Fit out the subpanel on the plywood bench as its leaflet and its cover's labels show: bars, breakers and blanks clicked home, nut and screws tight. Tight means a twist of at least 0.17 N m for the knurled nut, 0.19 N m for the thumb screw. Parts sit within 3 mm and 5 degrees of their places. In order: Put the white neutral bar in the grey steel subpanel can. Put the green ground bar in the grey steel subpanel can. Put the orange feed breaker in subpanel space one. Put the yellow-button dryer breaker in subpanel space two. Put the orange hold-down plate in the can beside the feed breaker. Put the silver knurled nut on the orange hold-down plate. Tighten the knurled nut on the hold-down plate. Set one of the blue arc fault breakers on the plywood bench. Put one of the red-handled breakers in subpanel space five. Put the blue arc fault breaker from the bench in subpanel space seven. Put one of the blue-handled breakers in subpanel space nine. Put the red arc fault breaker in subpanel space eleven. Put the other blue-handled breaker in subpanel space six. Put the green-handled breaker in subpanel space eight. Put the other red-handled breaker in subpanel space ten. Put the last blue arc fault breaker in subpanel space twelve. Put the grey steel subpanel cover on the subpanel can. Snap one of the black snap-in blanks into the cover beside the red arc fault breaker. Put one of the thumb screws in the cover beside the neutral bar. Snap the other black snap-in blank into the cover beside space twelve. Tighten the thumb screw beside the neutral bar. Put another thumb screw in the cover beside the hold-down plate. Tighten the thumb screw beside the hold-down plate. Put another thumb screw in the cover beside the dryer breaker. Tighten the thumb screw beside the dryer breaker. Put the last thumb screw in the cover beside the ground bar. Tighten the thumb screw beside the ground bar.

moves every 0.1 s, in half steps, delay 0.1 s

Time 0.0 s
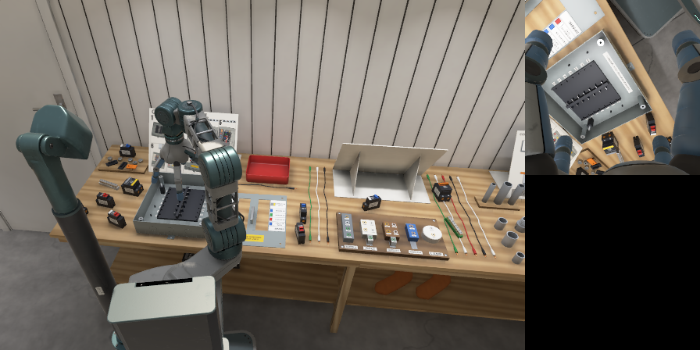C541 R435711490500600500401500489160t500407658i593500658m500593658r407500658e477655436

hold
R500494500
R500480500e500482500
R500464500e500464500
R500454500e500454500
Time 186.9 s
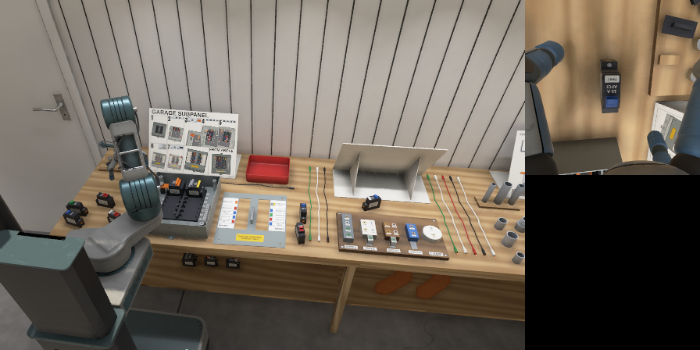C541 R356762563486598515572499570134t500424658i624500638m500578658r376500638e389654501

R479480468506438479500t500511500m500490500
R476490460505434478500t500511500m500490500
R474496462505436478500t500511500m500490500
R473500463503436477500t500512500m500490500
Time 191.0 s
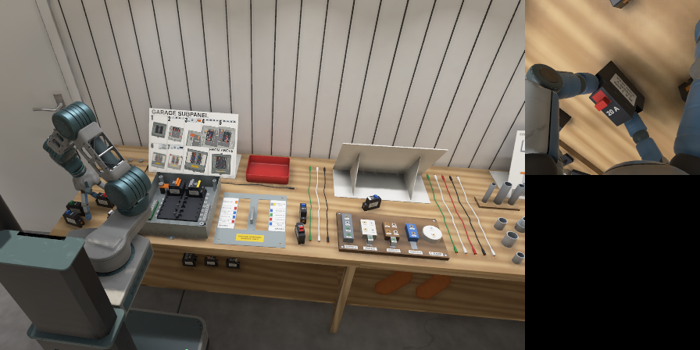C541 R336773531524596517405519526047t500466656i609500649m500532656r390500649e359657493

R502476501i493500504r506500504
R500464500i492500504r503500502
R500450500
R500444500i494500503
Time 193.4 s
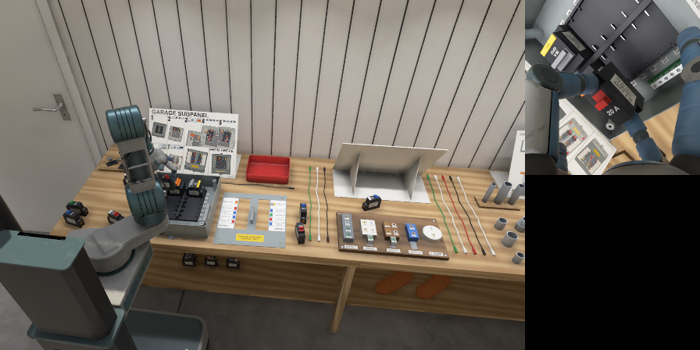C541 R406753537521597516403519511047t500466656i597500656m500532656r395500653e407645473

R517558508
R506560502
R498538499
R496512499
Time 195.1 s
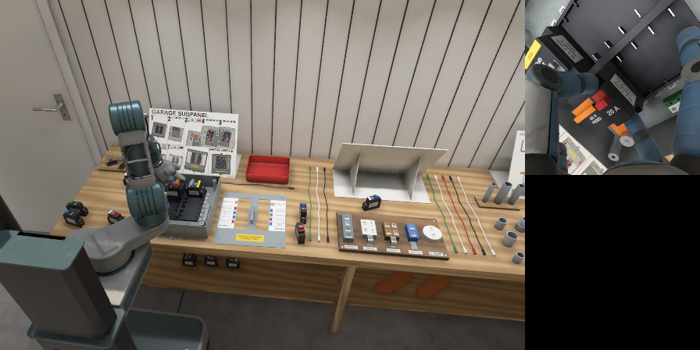C541 R409768539521596517402519510047t500466656i597500656m500532656r395500653e404649485

R500510500
R501510498
R499512502
R498512499
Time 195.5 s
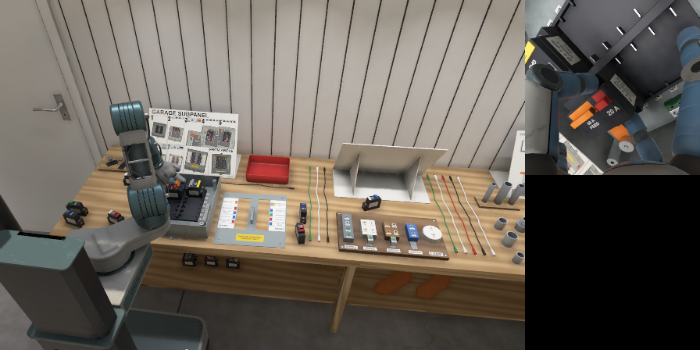C541 R409770539521596517402520510047t500466656i597500656m500532656r395500653e404650486

R498514499
R500518500
R500520500m500481493r499500499
R501524498m500480492
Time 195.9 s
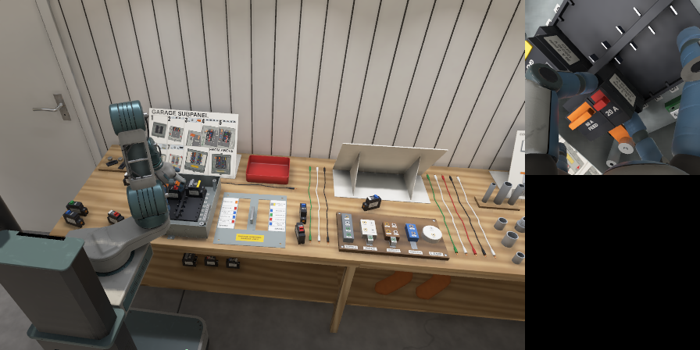C541 R409771539522596518403521510047t500465656i597500656m500531655r395500653e403650487

R501528498
R502498501499500502500r503500501
hold
Rm500479492r505500502
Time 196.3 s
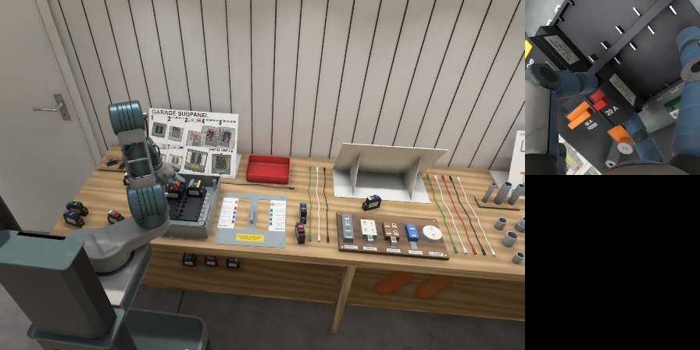C541 R409770539523596517403521510047t500465656i597500656m500531655r397500653e403650487

Rt500516495m500478491r506500503
hold
hold
R501496498500500503500
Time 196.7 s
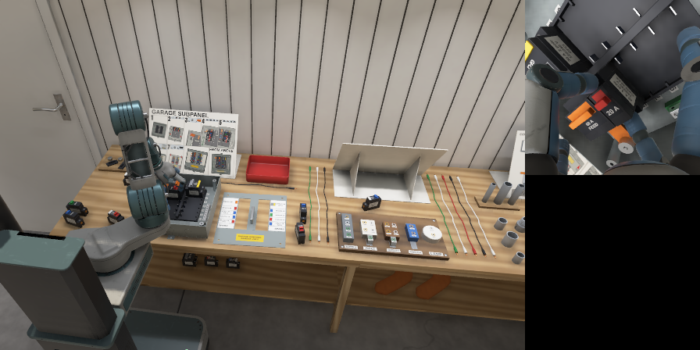C541 R409770539522596518403521510047t500465656i597500656m500532655r402500656e403650487

R501492498
hold
hold
hold
R500498500t500507497m500487495
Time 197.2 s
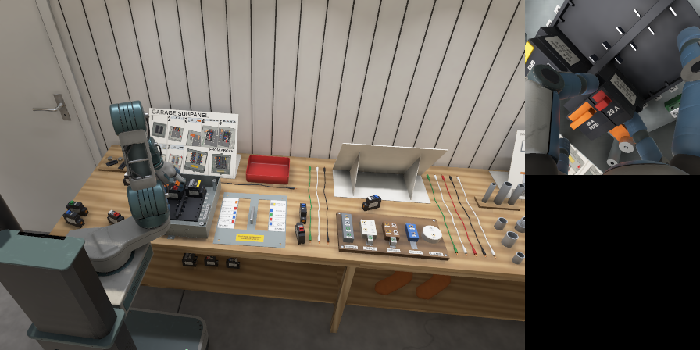C541 R409770539521596517402519510047t500466657i597500656m500533656r403500656e404650486

R500502500t500499500m500499500
R500500500t500498500m500502500
R500492500t500499500m500501500
R499460502t500497500m500503500
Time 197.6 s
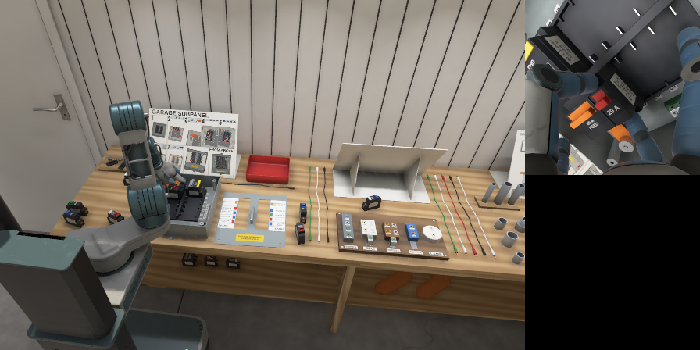C541 R409769539521596518402519511051t500465657i597500656m500535657r403500656e404649486

R490430503
R462440516t500497500i508500496m500503500r492500496
R434472532t500498501i517500490m500503501r485500491
R415494542498498499500t500498501i518500489r485500491
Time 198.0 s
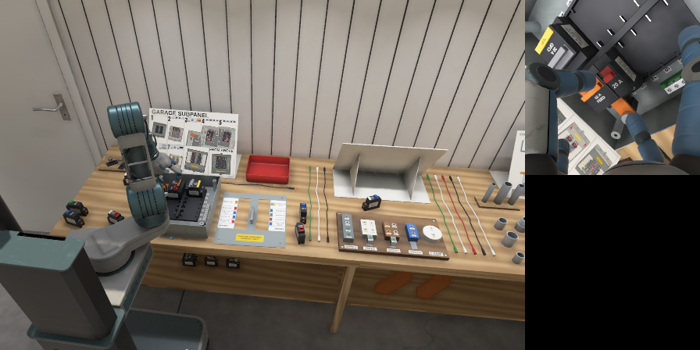C541 R401758543521596518402519511057t500461657i604500652m500537657r396500653e403647481

R408498542501498498500i517500488m500502501r486500490
R408498542i512500491r488500492
R407500543m500501500r491500493
R408502545502498501500i505500496m500501500r493500494
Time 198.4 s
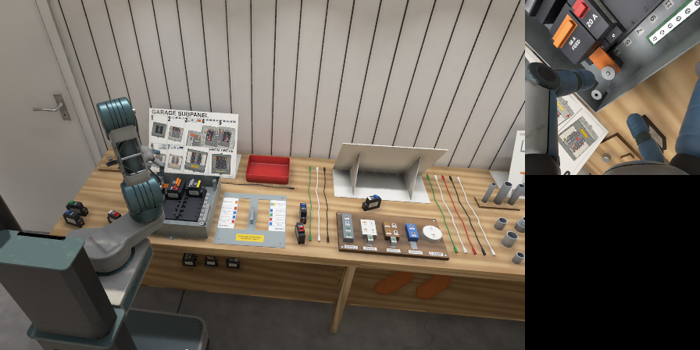C541 R382758552521596518402520510059t500460658i621500640m500539658r380500642e391649491

R408500542
R408500542503498500500
R411502541
R427514534r499500499
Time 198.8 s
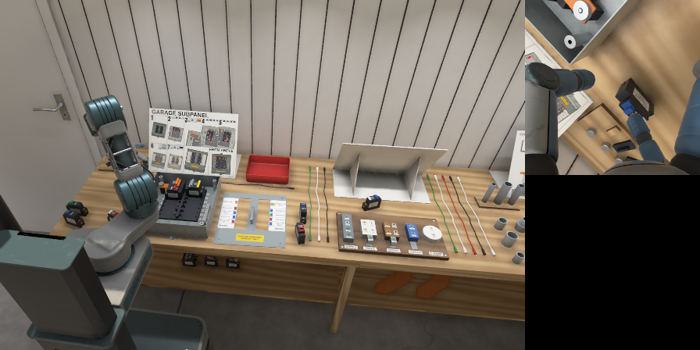C541 R362758561521596519402520509060t500460658i624500638m500540658r377500639e378653500

R447524524
R474518513
hold
hold
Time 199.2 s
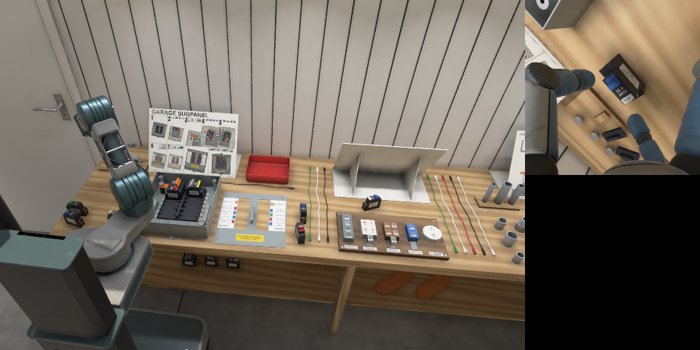C541 R355762564521596520402520509060t500460658i624500638m500540658r376500638e372656504

R501500498502500501500
hold
R500500500
R500502500
R502520501
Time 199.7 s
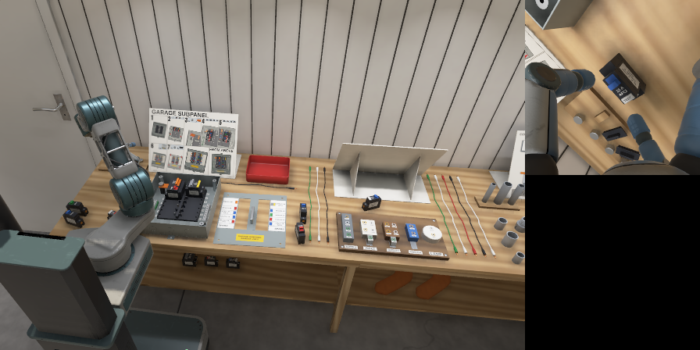C541 R355762564521596520402519509060t500460658i624500638m500540658r376500638e372656504

R502538501
R502540501
R500532500502500501500
R500528500
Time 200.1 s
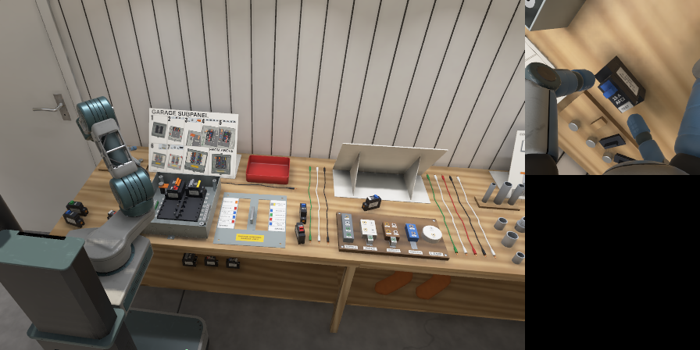C541 R355769565521596520402519509060t500460658i624500638m500540658r376500638e370659507

R501526498
R500518500e502512504
hold
hold
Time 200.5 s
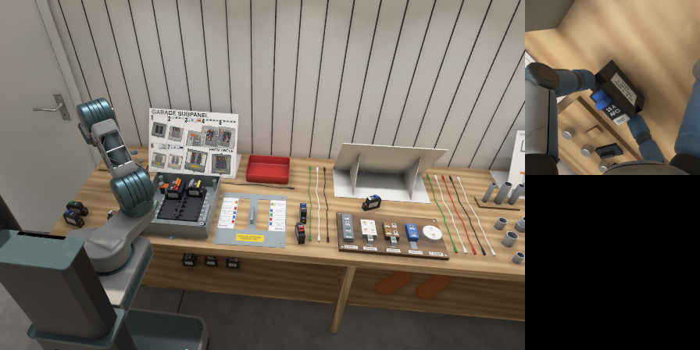C541 R355773565521596521402519510060t500460658i624500638m500540658r376500638e369661508

Rt500506500m500494500
R500500500t500502499m500497499
Rt500508498i498500502m500489497r502500501
Rt500513495i495500504m500479492r505500504
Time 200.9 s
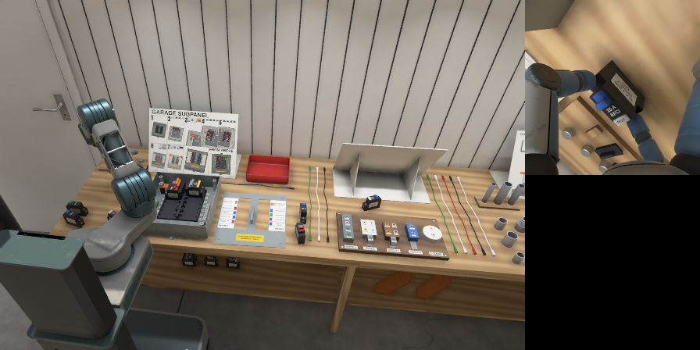C541 R355773565521596521402519509057t500462657i624500638m500539658r376500638e369661508

Rt500517494i493500506m500473489r507500506
Ri493500506m500478491r507500505
Rt500516494i493500505m500478491r507500505
Ri493500505r507500505
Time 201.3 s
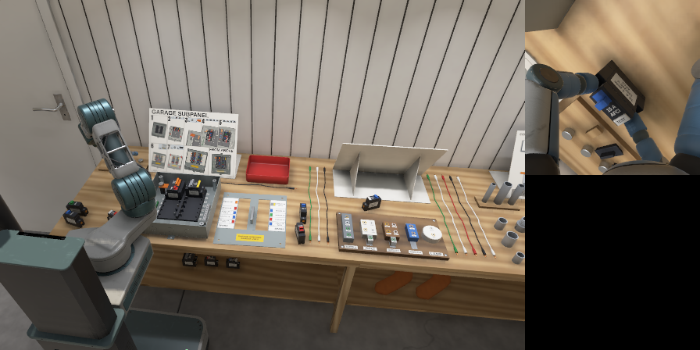C541 R355773565521596521402519509047t500465656i617500644m500532656r384500644e369661508

Ri493500505r507500505
R500494500i493500505r507500505
R500488500i493500505r507500504
R500476500i494500504r507500504
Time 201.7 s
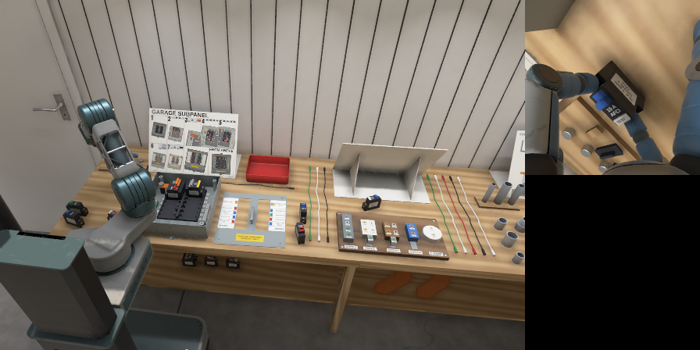C541 R355772565521596521402519509047t500466656i609500650m500532656r392500650e370661507

R500464500i497500502r508500504
R500450500i500500499r507500504
R500442500
R500460500i499500500r504500502
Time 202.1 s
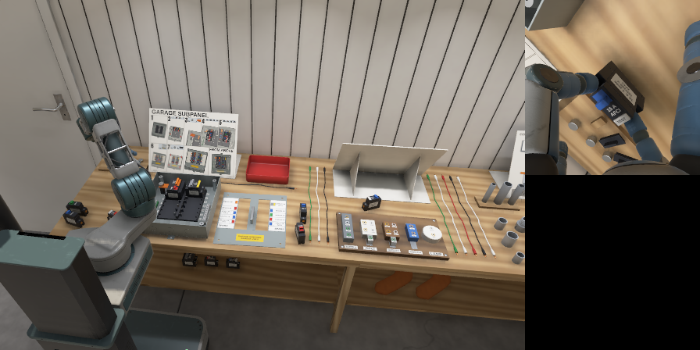C541 R355764565520596521402519509047t500466656i605500653m500532656r400500654e373657504

Ri494500503r502500501
Ri493500504
hold
R500492500
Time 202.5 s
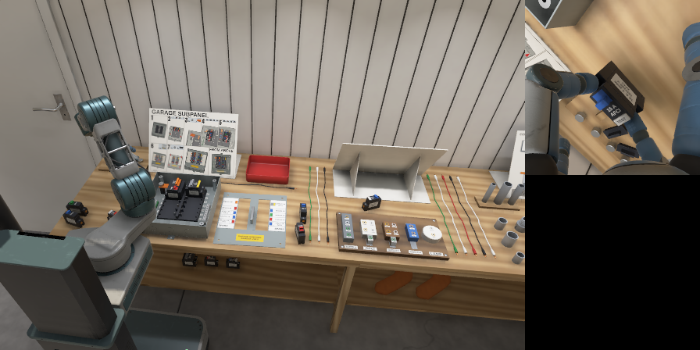C541 R355761565520596521402519509047t500466656i600500655m500532656r402500656e373656503

R500456500
R504422498
R520422488
R540442476498500499500
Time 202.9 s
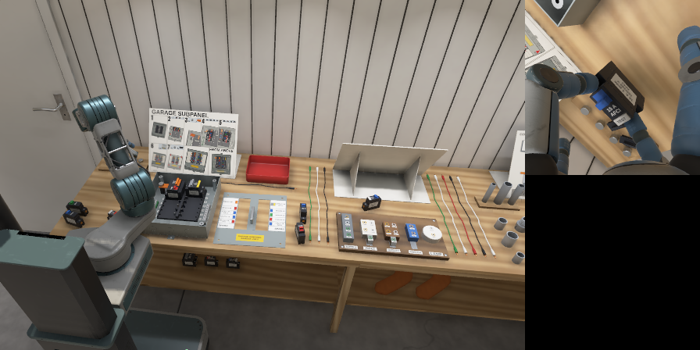C541 R356750564520596521402518509047t500466656i598500656m500532656r403500656e377652498

R564470461
R580488451
R586498446498502499500
R586500446
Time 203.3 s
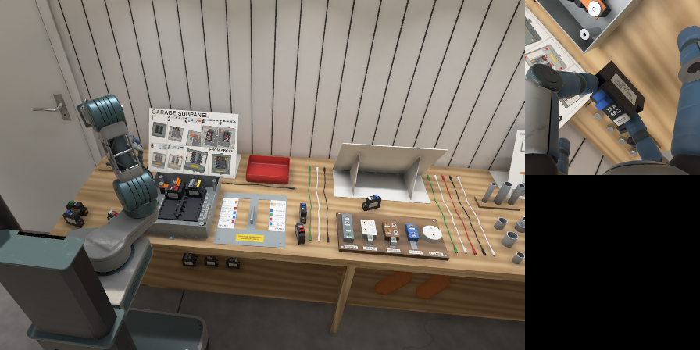C541 R370744555521596521402519509047t500466656i598500656m500532656r403500656e390647487

R586500446496500499500
R589498446
R588498445497502500500
R586500446497502500500
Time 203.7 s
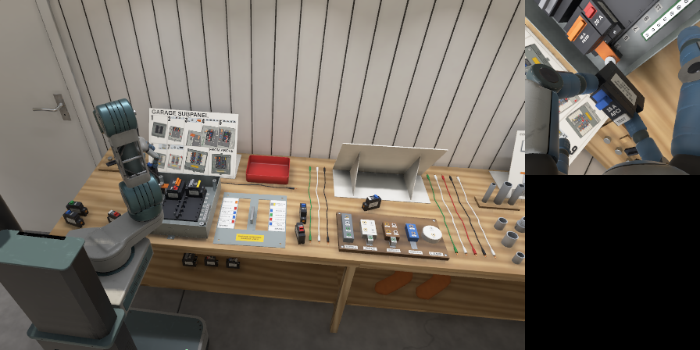C541 R389744544521596519402519509047t500466656i598500656m500532656r403500656e403645475

R580502451
R569508458497502498500
R551522469
R531540481
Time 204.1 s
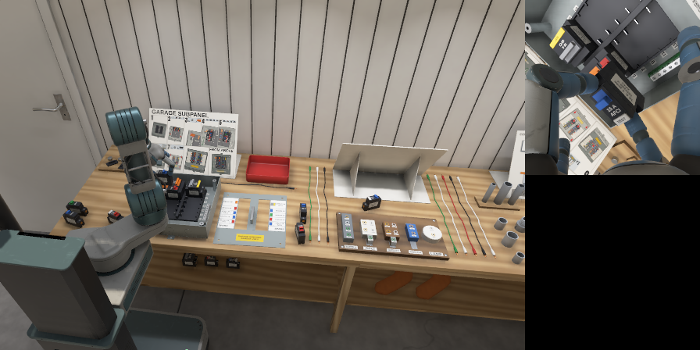C541 R405746534522596518403520510047t500466656i598500656m500532656r403500656e410644465

R516554490e501506524
R505560497e497512536
R502562497e490516538
R497558500
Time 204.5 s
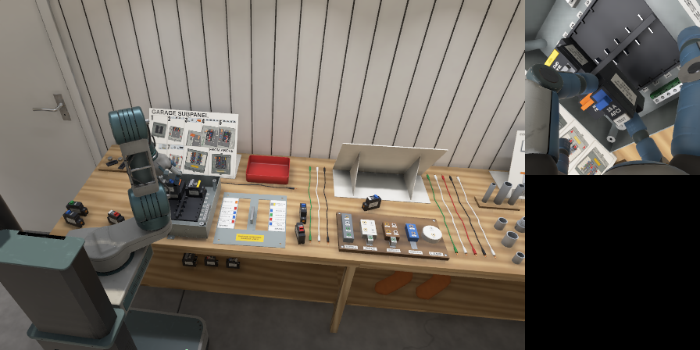C541 R408758532522596517403521510047t500466656i598500656m500532656r403500656e409646472

R497536500
hold
hold
hold
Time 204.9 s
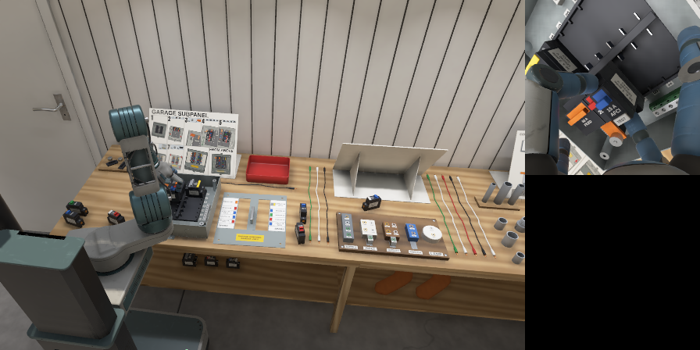C541 R408764532522596517403521510047t500466656i598500656m500532656r403500656e407648476

R500500500
R500504503500500503500
R501506506
R502508507
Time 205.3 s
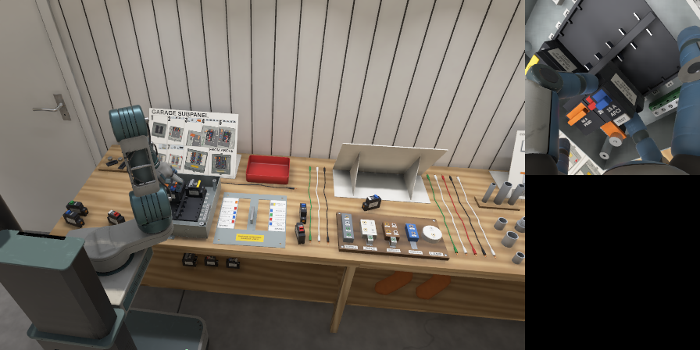C541 R408764532521596517402519510047t500466656i598500656m500532656r403500656e408648476

R499508504
R499510502
R500510500
R500510500
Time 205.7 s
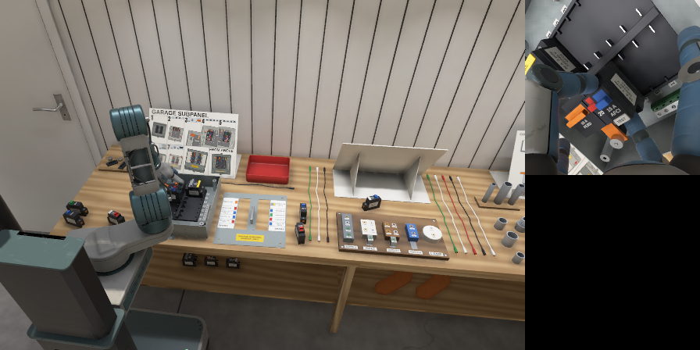C541 R408767533521596517402519510047t500466656i598500656m500532656r403500656e407649478

R500510500
R500510500
R501510498
R500510500
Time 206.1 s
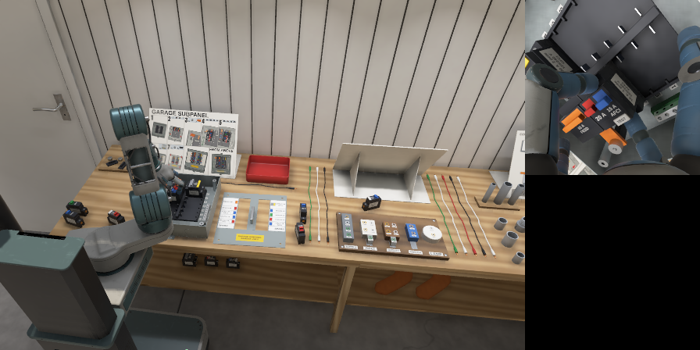C541 R408769533521596517402519510047t500466656i598500656m500532656r403500656e406649480

R500512500
R500512500
R500516500
R500520500m500480492
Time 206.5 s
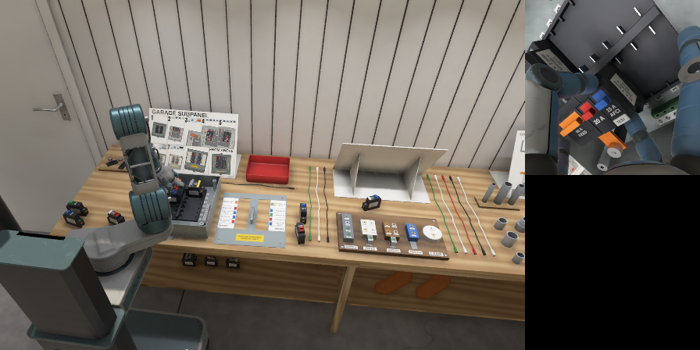C541 R408770533521596518403520511047t500465656i598500656m500531655r403500656e405650481

R501522498
R501526498
R502500501499500502500
R503496500
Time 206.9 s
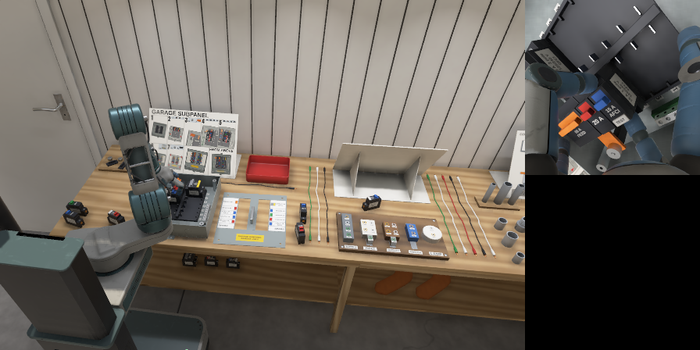C541 R408771533523596519403521511047t500464656i598500656m500531655r403500656e405650482

Rm500479492
R502500501
hold
hold
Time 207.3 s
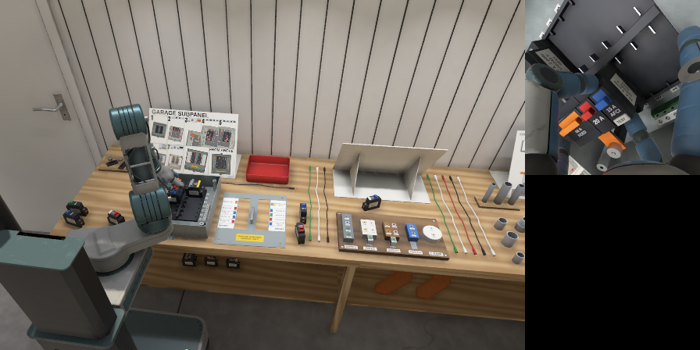C541 R408770533522596518403520511047t500465656i598500656m500532656r403500656e405650481

R501494498500498503500
R501490498
R500488500t500515495m500477490
R500486500
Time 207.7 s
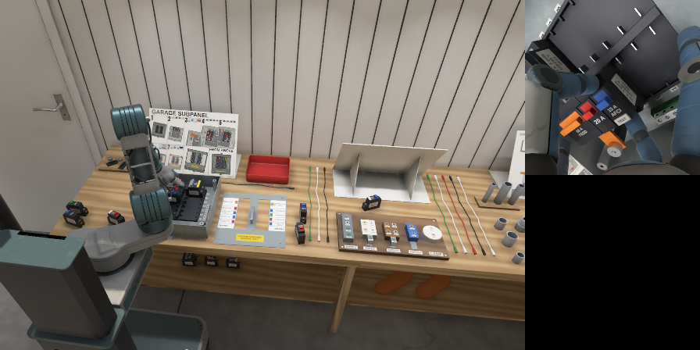C541 R408770533520596518402519510048t500467656i598500656m500533657r403500656e406649480

Rt500513495m500474488
R500492500t500512496m500473488
Rm500475489
Rt500509497m500478490
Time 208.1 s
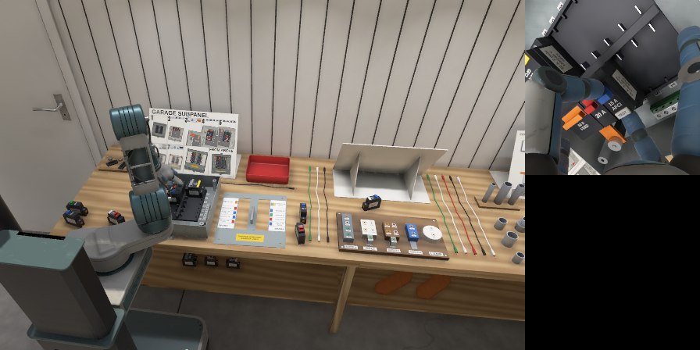C541 R408768533520596518402519510035t500474654i598500656m500529656r403500656e406649479

Rt500507498m500484493
R504504498t500502499m500494498
Rt500499500m500501500
Rt500496500m500503500
R502496497t500499500m500499499
R494466495t500497501m500501500
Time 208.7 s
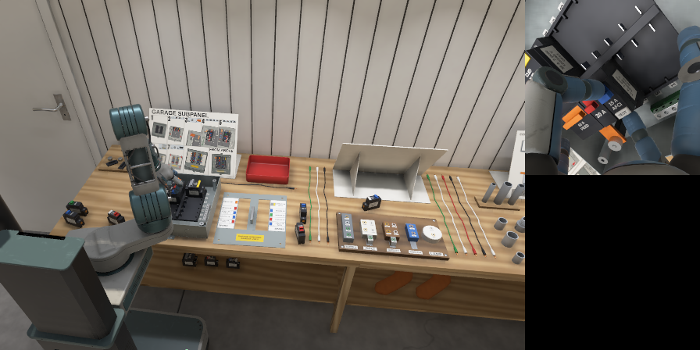C541 R408768533520596518402519510039t500473653i598500656m500532656r403500656e407649478

R481440492498502503500t500494502i506500497m500505500r494500497
R448452484494504508500t500491503i515500491m500507501r485500492
R419480476490506513500t500491503i515500491r485500491
R402496473488508516500t500494502i514500490m500504501r486500491
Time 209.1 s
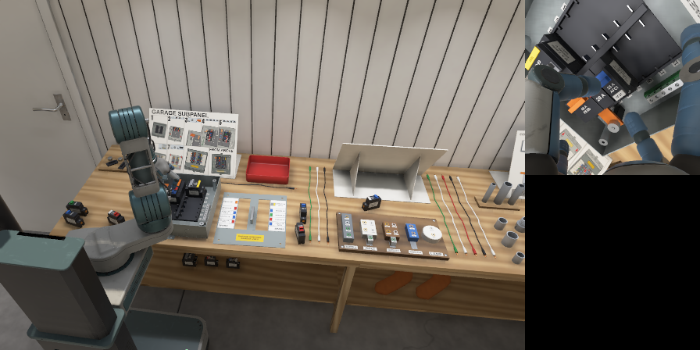C541 R401759531517597515402515512051t500466656i607500651m500537657r394500652e408646472

R400500469488508516500t500496501i513500490r487500491
R400500469488506516500i510500492r489500491
R398500470488506516500i507500494m500501500
R400500469486508517500t500499500r496500496
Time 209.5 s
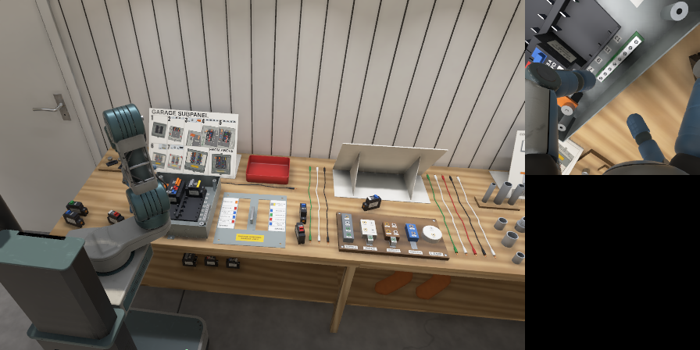C541 R379758524507600507401506516059t500461657i621500641m500539657r379500641e403646475

R400500469486508517500i502500498
R400500469486506517500
R398502467486506517500
R398500470488508516500
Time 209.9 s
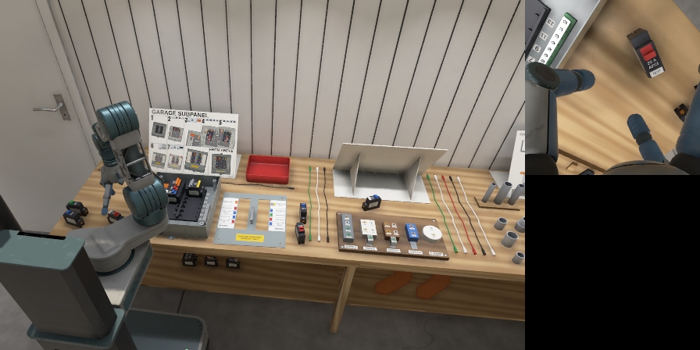C541 R357758517496600497402496522060t500460657i624500638m500540657r376500639e397647479

R400500469488508516500
R400500469486508517500
R400502469485508516500
R398502470485506516500e458518528
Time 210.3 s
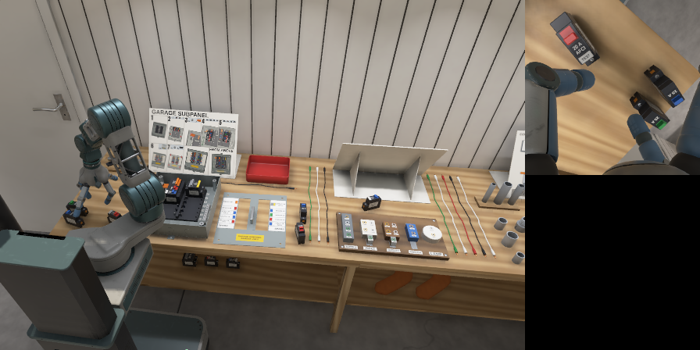C541 R336758511485598489405488529060t500460657i624500638m500540657r376500639e388648485

R403504471486506514500
R422514473489506514500
R441522481491504511500
R469518491
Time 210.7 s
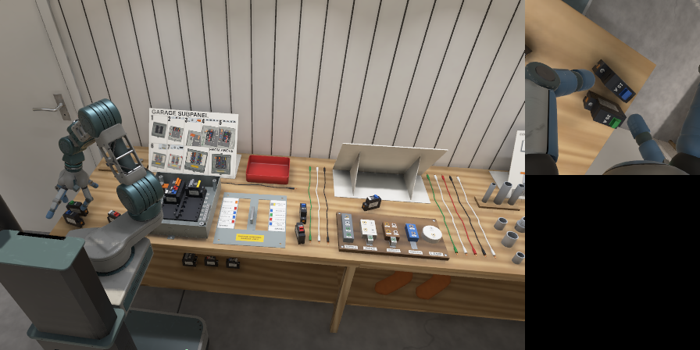C541 R317760505476595481408483534060t500460657i624500638m500540657r376500638e378652490

hold
R500500500
R500500500
hold
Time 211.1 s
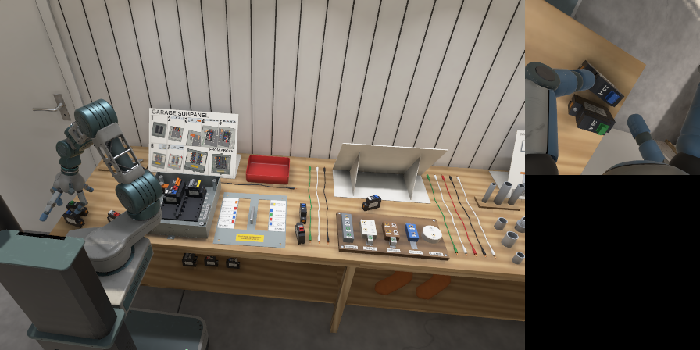C541 R314762504474594480408482535060t500460657i624500638m500540657r376500638e377653491

hold
R500502500
hold
hold
hold
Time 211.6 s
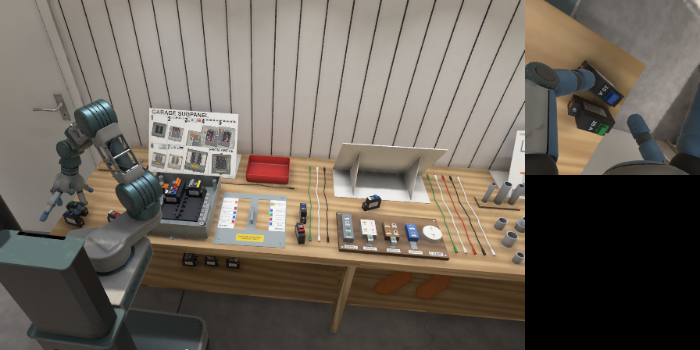C541 R314762504474594480408482535060t500460657i624500638m500540657r376500638e377653491

R499520502
R496536502500500503500
R497538500
R500532500
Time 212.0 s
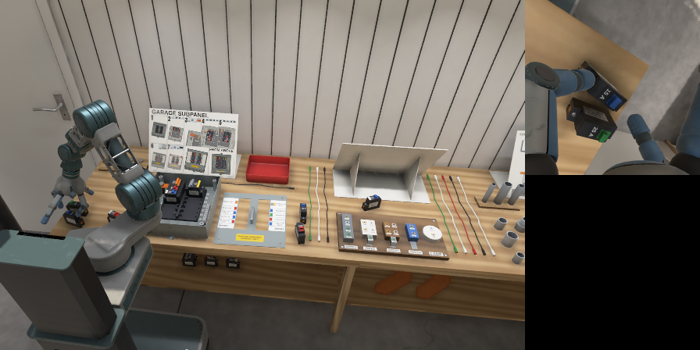C541 R314768504473594480408481534060t500460657i624500638m500540657r376500638e374655493

R500528500
R500526500
R502516501
hold
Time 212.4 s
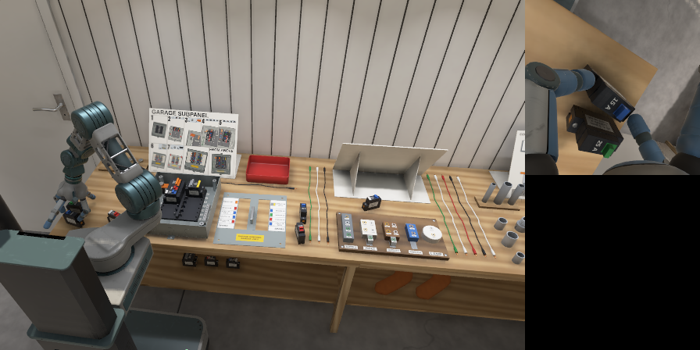C541 R314773504473594480408481534060t500460657i624500638m500540657r376500638e372657495

R500500500
Rt500505500m500495500
Rt500501500m500498500
Rt500506498i497500503m500489497r501500501
Rt500512496i495500505m500481493r505500504
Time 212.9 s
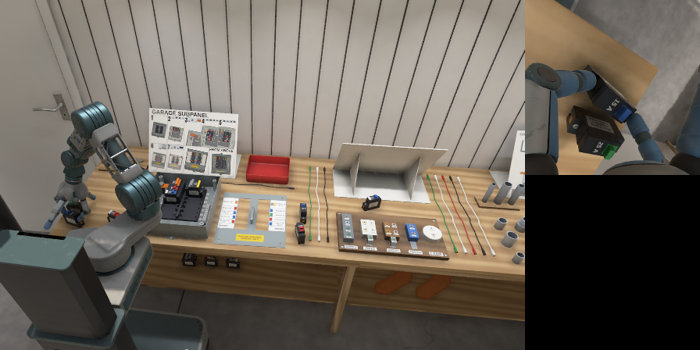C541 R314773504473594480408480534057t500462657i624500638m500538657r376500638e372657495

Rt500514495i493500506m500479492r507500506
Rt500513496i493500505m500481493r507500506
Rt500513496i493500505m500479492r507500505
Rt500513496i493500505m500478491r507500505
